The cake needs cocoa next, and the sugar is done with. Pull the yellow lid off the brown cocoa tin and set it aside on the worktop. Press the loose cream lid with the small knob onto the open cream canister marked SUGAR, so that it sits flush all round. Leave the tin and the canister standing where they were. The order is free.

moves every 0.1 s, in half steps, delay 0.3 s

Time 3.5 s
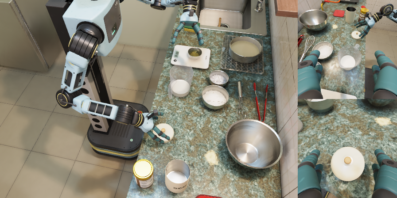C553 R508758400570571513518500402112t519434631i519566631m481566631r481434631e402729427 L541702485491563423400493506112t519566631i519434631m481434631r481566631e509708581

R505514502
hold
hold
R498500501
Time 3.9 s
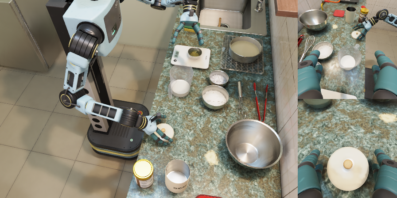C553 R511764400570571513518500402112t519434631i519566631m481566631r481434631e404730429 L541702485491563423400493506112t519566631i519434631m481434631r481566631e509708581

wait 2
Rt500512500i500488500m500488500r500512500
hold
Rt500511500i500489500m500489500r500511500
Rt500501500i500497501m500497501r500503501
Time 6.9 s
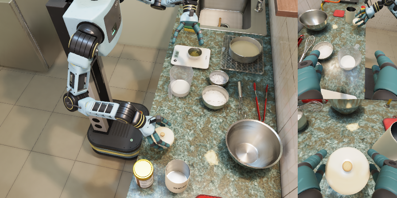C553 R510742380570571490485500401085t519449631i519551631m481556630r481444630e409730424 L541702485491563423400493506112t519566631i519434631m481434631r481566631e509708582

R496444434498534501500r500527501
R496458450498526501500m500473501r500528501
R496474471499518498500m500472501r500529501
R497486486m500471501r500530501
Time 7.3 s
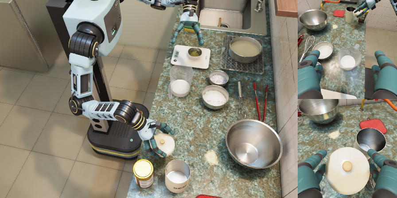C553 R509732367566571475464501407085t519449631i519551631m481556630r481444630e417730418 L541702485491563423400493506112t519566631i519434631m481434631r481566631e509708582

Rm500470500r500531500
Rm500469500r500532500
Rm500468500r500533500
Rm500467500
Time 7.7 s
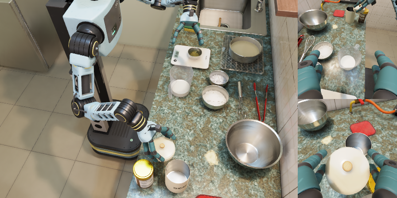C553 R509727359563571467452501412085t519449631i519551631m481556630r481444630e421729414 L541702485491563423400493506112t519566631i519434631m481434631r481566631e509708582

Rm500466499r500534499
Rm500465499r500535499
R498498505r500536499
Rm500464499r500537499
Rm500463498r500538499
Rm500462498r500539498
Rm500461498
Rm500460497r500540498
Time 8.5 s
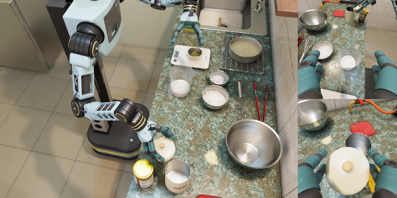C553 R509727360563570466452500412085t519449631i519551631m481556630r481444630e420729414 L541702485491563423400493506112t519566631i519434631m481434631r481566631e509708582

R500498500r500541498
R506498490501500502500m500459497r500542497
R515500478504500503500r500543497
R531502456508500502500m500458497r500544497e543484466
R545502440510500501500e558476455
R552504431512500501500r500545496e562470451
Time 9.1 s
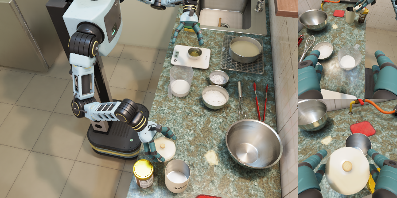C553 R510727359562571467452500412085t519449631i519551631m481555630r481444630e421729413 L541702485491563423400493506112t519566631i519434631m481434631r481566631e509708582

R550506432510500501500m500457496e559468453
R540510444507500501500m500456496r500546496
R529512457
R518518474m500455496r500547496
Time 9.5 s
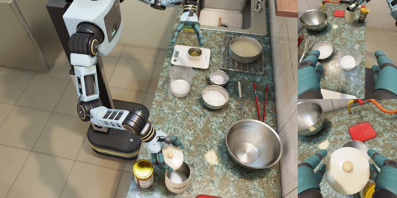C553 R518728348561574472453506412085t519449631i519551631m481555630r481444630e429725406 L541702485491563423400493506112t519566631i519434631m481434631r481566631e509708582

R510522485
R504524495
R500526500m500454496
R499526503
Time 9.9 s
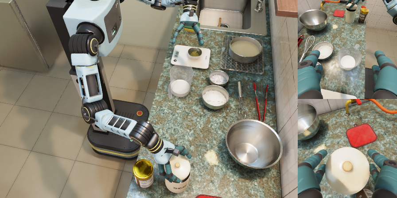C553 R523731341561575474453508412085t519449631i519551631m481555630r481444630e436721401 L541702485491563423400493506112t519566631i519434631m481434631r481566631e509708582

R497526504m500453496
R499528503
R498528501
R500524500
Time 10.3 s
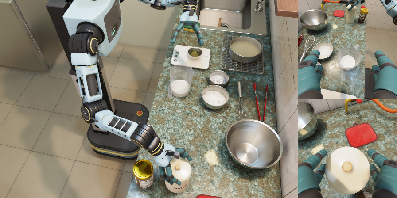C553 R523734340561574473453507412085t519449631i519551631m481555630r481444630e435721402 L541702485491563423400493506112t519566631i519434631m481434631r481566631e509708582

hold
hold
hold
R499512498
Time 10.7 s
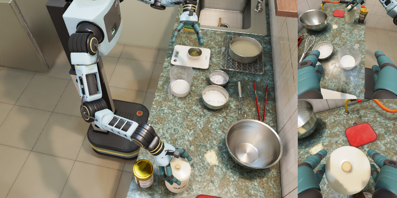C553 R523736341561574471453505412085t519449631i519551631m481556630r481444630e435722402 L540702486491563423400493506112t519566631i519434631m481434631r481566631e509708581

R498506501504500500500e507502505
R498498501
R498490501503500501500
R497488499
R498486496
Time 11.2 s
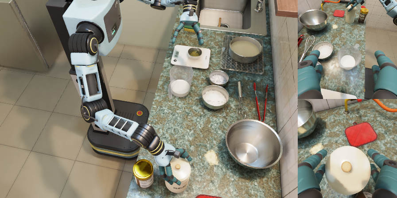C553 R523735341560575472453505412085t519449631i519551631m481556630r481444630e435722402 L541702486491563423400493506112t519566631i519434631m481434631r481566631e509708581

hold
hold
hold
hold
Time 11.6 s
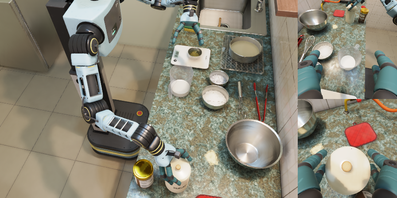C553 R523734340560575472452506412085t519449631i519551631m481556630r481444630e436721402 L541702485491564423400493506112t519566631i519434631m481434631r481566631e509708582

R499500503497500499500
R497502504496500497500
R498506505495500496500
R497512504496500497500
R497516504
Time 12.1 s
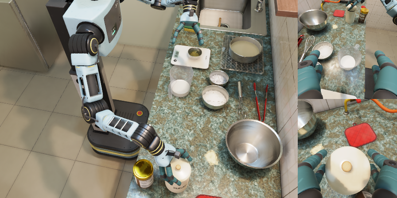C553 R523734340560575472452505412085t519449631i519551631m481556630r481444630e436721401 L541702485491563423400493506112t519566631i519434631m481434631r481566631e509708582

R498518501
R499518503
R499516503
hold
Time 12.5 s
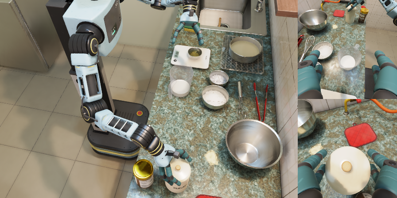C553 R523736340561574471453504412085t519449631i519551631m481556630r481444630e435722403 L541702485491563423400493506112t519566631i519434631m481434631r481566631e509708582

hold
hold
R498508501
R498512501
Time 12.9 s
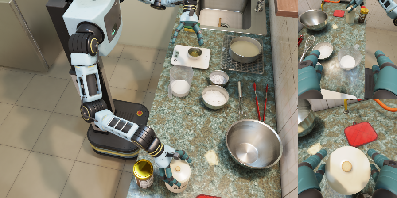C553 R523738340561573471453504412085t519449631i519551631m481556630r481444630e434723403 L541702485491563423400493506112t519566631i519434631m481434631r481566631e509708582

R499516503
R499520503
hold
R498520501
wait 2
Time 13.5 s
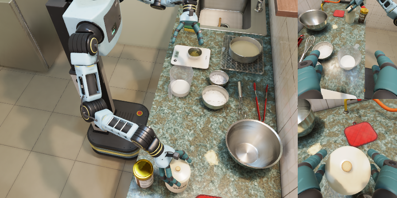C553 R523739340561573470452504412085t519449631i519551631m481556630r481444630e434723403 L540702486491563423400493506112t519566631i519434631m481434631r481566631e509708582

hold
R498510501t500487500i500513500m500463504r500537504
R498500501t500484500i500516500m500469507r500531507e505504504
R498500501m500472508r500528508
Rt500495500i500506499m500474506r500525506
Rm500476505r500524505
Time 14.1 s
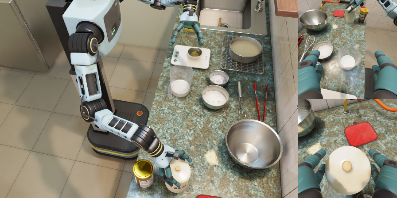C553 R523738340561573470453504412098t519443631i519556632m481556632r481444632e434723403 L541702486491563423400493506112t519566631i519434631m481434631r481566631e509708581

Rm500477504r500523504
Rm500479504r500522504
Rm500481503r500520504
Rm500483503r500518503
Rm500484502r500516503
Rm500486502r500515502
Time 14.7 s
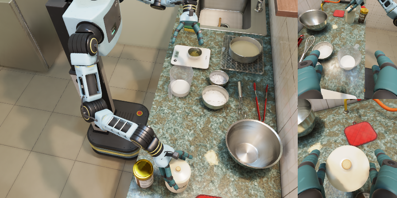C553 R523738340561574471452504412112t519434631i519566631m481557635r481442635e435723403 L540702486491563423400493506112t519566631i519434631m481434631r481566631e509708581

Rm500488502r500513502
Rm500490502r500511502
Rm500491502r500509502
Rm500493501r500508501
Rm500494501r500506501
Rm500496500r500505501
Rm500498500r500503501
Rm500499500r500502500
Rm500501500r500500499
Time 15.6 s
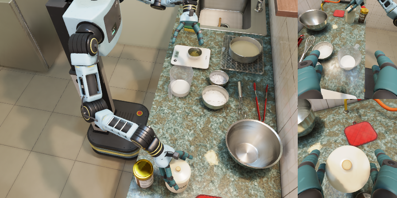C553 R523738340561574471453504412112t519434631i519566631m481558634r481442634e435723404 L541702486491563423400493506112t519566631i519434631m481434631r481566631e509708581

Rm500501500r500499499
Rm500502500r500498500
Rm500503499r500497500
Rm500504499r500496499
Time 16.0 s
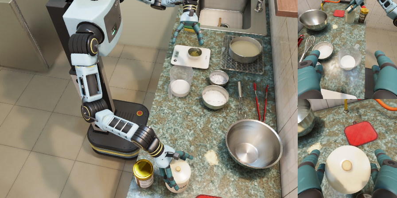C553 R523739340561574471453504412112t519434631i519566631m481560633r481441633e435723404 L541702485491563423400493506112t519566631i519434631m481434631r481566631e509708581

R499496503m500504499r500496499
R496486505m500503499
R494474506m500502499r500497499
R486454508
R479438511499500498500t500505500i500495500m500496499r500504499
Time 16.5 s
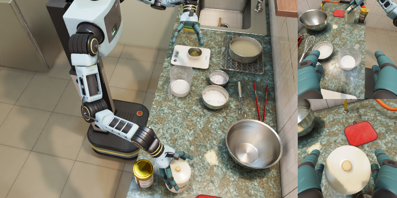C553 R523739340561574471453504412112t519434631i519566631m481564632r481437632e435723404 L541702485491563423400493506112t519566631i519434631m481434631r481566631e509708582

R465432514495502496500e482502501
R451442522492504489500i500495500m500495500
R432464530485508481500t500504500i500495500m500495500r500505500
R414484535480512475500t500502500i500499500m500499500r500501500e424548586
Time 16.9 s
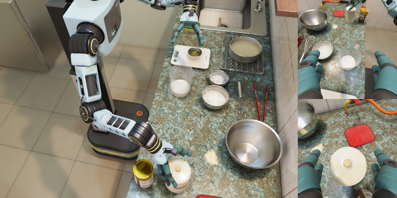C553 R521731341561573470452504412111t519437631i519563631m481564631r481436631e433722402 L541702485491563423400493506112t519566631i519434631m481434631r481566631e509708582

R401496540475516470500t500510502i500484503m500484503r500516503e413552617
R395502541474516469500t500502500i500498500m500498500r500502500e412544636
R392504540473516467500t500510501i500482502m500482502r500518502e414530648
R394508539473516467500t500497498i500505498m500505498r500496498e417512654
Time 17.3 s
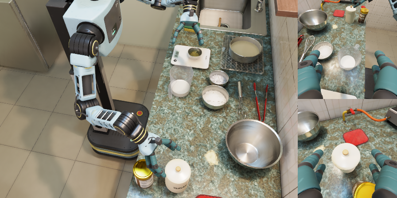C553 R509725346568562461449502414101t519441631i519559631m481559631r481441631e425727410 L541702485491563423400493506112t519566631i519434631m481434631r481566631e509708582

R397516537473516467500t500497499
R404526536474516469500m500509498r500491498
R416552529477514474500i500505499
R429578524481512478500
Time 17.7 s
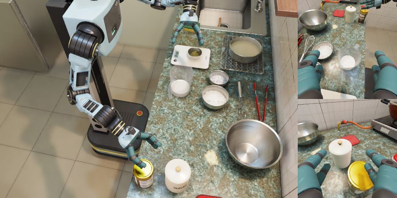C553 R491725353574541446441500419087t519447632i519550633m481550633r481450632e410733434 L541702485491563423400493506112t519566631i519434631m481434631r481566631e509708581

R442598520485510481500
R449608514487510484500e357388411
R453598509492510489500e377390378
R459578508494506494500e426418392
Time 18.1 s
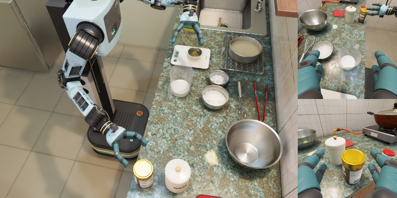C553 R478734358574521437435499424097t519443631i519557631m481556631r481443631e396727455 L541702486491563423400493506112t519566631i519434631m481434631r481566631e509708581

R476542506e475466450
Re495490482
hold
hold
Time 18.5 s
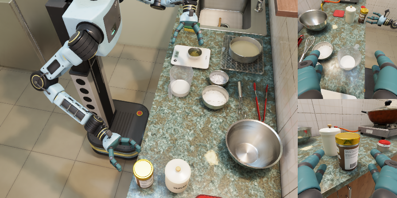C553 R471748359572514432432500427098t519443631i519557631m481557631r481443631e376711440 L540702485491563423400493506112t519566631i519434631m481434631r481566631e509708581

hold
hold
hold
hold
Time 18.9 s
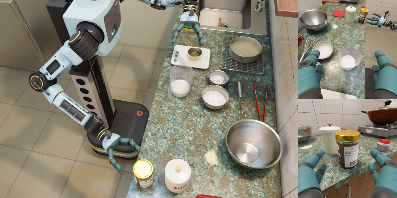C553 R471751360572513432432500427098t519443631i519557631m481557631r481443631e375709437 L541702485491563423400493506112t519566631i519434631m481434631r481566631e509708581

hold
R500498500
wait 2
R498498501
hold
R500500500
R505502493
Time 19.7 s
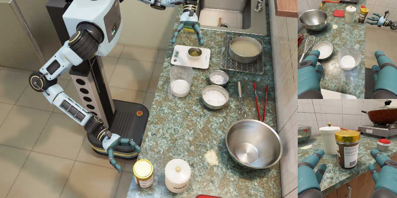C553 R471750359572513432432500427098t519443631i519557631m481557631r481443631e376710437 L541702485491563423400493506112t519566631i519434631m481434631r481566631e509708581

R517510482499502498500
R532518467
R544526456
R552530449
R550530450t500503500i500495501m500495501r500505501
R545526457t500516502i500475502m500475502r500526502
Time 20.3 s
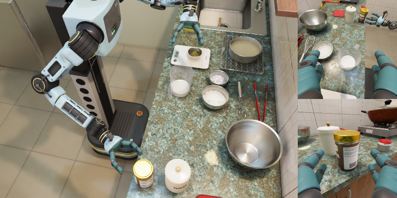C553 R474752356572512432431500427098t519443631i519557631m481557631r481443631e378713435 L541702485491563423400493506112t519566631i519434631m481434631r481566631e509708581

R535518468t500504500i500492501m500492501r500508501
R523512479t500519500i500470498m500471498r500530498
R511506487t500494499i500510498m500511498r500490498
R504504495t500493499i500513498m500513498r500488498
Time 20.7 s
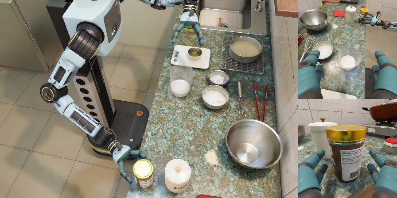C553 R482757348572511432431500427094t519445631i519555632m481554632r481445631e387719428 L541702485491563423400493506112t519566631i519434631m481434631r481566631e509708581

Rt500491498i500515497m500515497r500487497
Rt500496499i500507499m500507499r500494499
Rt500510500i500489500m500489500r500512500
Rt500513501
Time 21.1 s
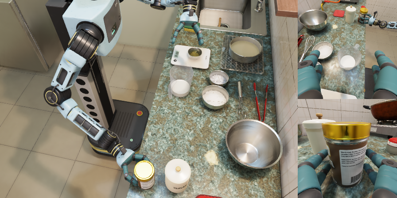C553 R486759345572512432431500427082t519450632i519548632m481548632r481451632e391721425 L541702486491563423400493506112t519566631i519434631m481434631r481566631e509708582

Rt500512500i500487500m500487500r500513500
Rt500500499i500499500m500499500r500501500
Rt500513499i500480499m500480499r500519499
Rt500529495i500456490m500457490r500543490
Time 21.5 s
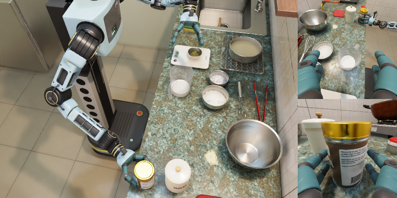C553 R486759345572512432431500427077t519454631i519547631m481547631r481453631e391721425 L541702485491563423400493506112t519566631i519434631m481434631r481566631e509708582

Rt500542489i500441476m500441476r500559476
hold
Ri500442476
hold
hold
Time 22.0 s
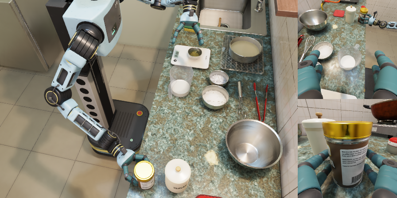C553 R486759345572512432431500427069t519458630i519543631m481542631r481459631e391721425 L541702485491563423400493506112t519566631i519434631m481434631r481566631e509708582

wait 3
R497498504
hold
hold
R496498502
hold
L498500501t500495500i500505500m500505500r500495500
R498490501 L493500490t500491503i500514504m500514504r500486504
R498480505 L488504477t500497500i500503500m500503500r500497500
R504468516500494500500 L475506454501498497500t500488502i500518503m500518503r500482503
R510462535500488500500 L468510436503498496500t500501498i500497498m500497498r500503498
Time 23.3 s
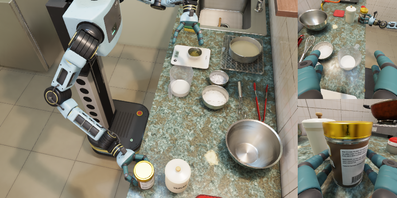C553 R486759345572512432431500427069t519458630i519543631m481542631r481459631e391721425 L541703485491563423400493506111t519563631i519436631m481436631r481564631e509708581

R522466566500480500500 L459512420503496496500t500491502i500515502m500515502r500485502
R530476593499472498500 L457514412504496498500t500506498i500492497m500492497r500508497
R537484612499466498500 L455516408504496498500i500493498m500493498r500507498
R542490620499460498500 L457514407504496495500e508504426
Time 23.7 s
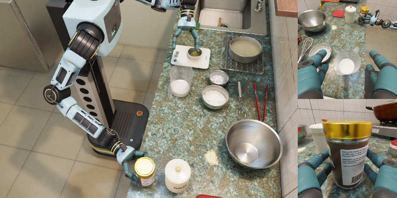C553 R487755348575513435434500425069t519458630i519543631m481542631r481459631e389721428 L537704476493564424400494505094t519556632i519446633m481446633r481554633e510708577

R544492624500460500500 L455516408504496495500e504504423
R543494627500458500500 L455514408503496496500e501502422
R543492627500460500500 L455516408503496496500e499498421
R543492627499458498500 L456514410503496496500e496494420
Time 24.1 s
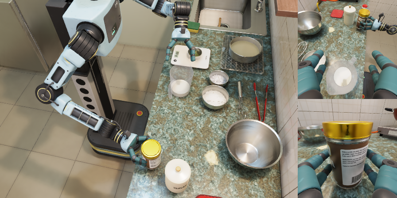C553 R493752364585512448448500415069t519458630i519543631m481542631r481459631e384715425 L531707462495567425400495503103t519560631i519441632m481441632r481559632e512709566

R542492625499458498500 L456514410503496496500e493490420
R542494625499458498500 L456514410503496496500e488488418
R543494622500460500500 L456514410503496496500
R540494617500462500500 L458514414503496496500
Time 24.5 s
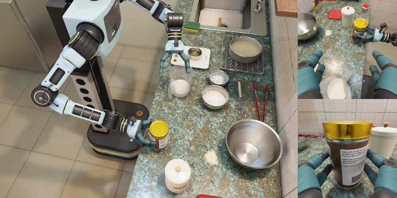C553 R502751389595512472472500404069t519458630i519543631m481542631r481459631e382710418 L522710443498569427400498500105t519561631i519440631m481440631r481560631e512709552

R531494595500468500500 L465512430
R523494572500476500500 L475508450501498497500
R513494541 L486504474
R505496522
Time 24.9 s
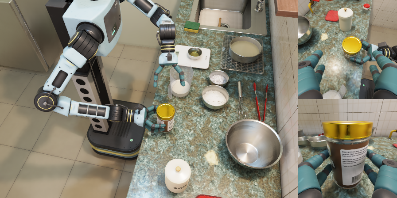C553 R509751410599512494494500400069t519458630i519543631m481542631r481459631e386709411 L515713427501571429400499498105t519561631i519440631m481440631r481560631e510706538

hold
R497498504500498500500
hold
hold
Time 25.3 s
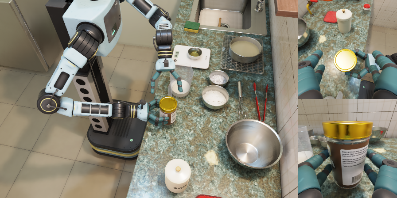C553 R512750416599512502502500400069t519458630i519543631m481542631r481459631e389710409 L513714422502571429400500497105t519561631i519440631m481440631r481560631e509704532

hold
hold
L497496506
R500496504
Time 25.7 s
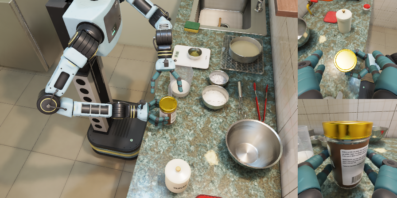C553 R512751416599513503503500400069t519458630i519543631m481542631r481459631e389709408 L513714422502571429400500497105t519561631i519440631m481440631r481560631e509704532

hold
hold
L497498504
hold
hold
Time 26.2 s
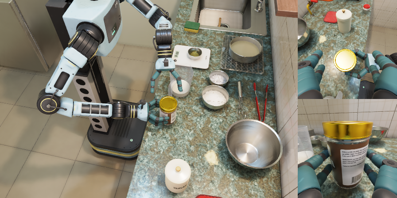C553 R512750417599513503503500400069t519458630i519543631m481542631r481459631e389709408 L513714423502571429400500497105t519561631i519440631m481440631r481560631e509704532

L499506498
L501518493
L505534484
L508548477
L509556475e482512483
L507554476e481512481
